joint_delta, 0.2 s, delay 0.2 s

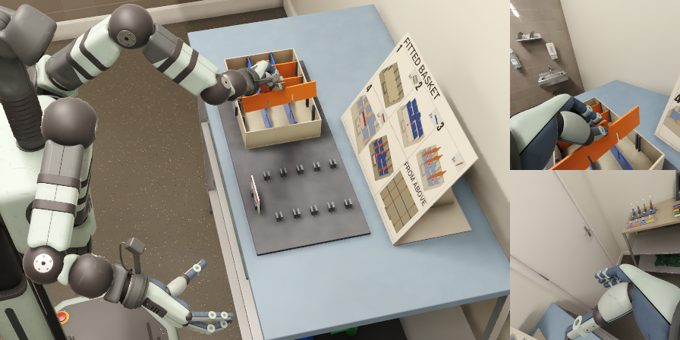R joints 164 -7 -106 137 -81 -7 62, 315 -454 365, 92 30 -26, 20 -92 -34, 81, tips 13 -10 103, 18 89 104, 3 90 105, -11 90 102. L joints 137 -12 19 95 53 -1 90, 625 201 160, 64 -1 -77, -18 -97 -13, 0, tips 13 -32 105, 18 -44 106, 4 -44 105, -11 -39 103. Torso joints 700. Base. Camera 226 -1112 1432, 16 63 -76, 96 -27 -2

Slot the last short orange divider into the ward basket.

L473498500507501521525501t501492498i499504499m500499500r500501499 B500500500
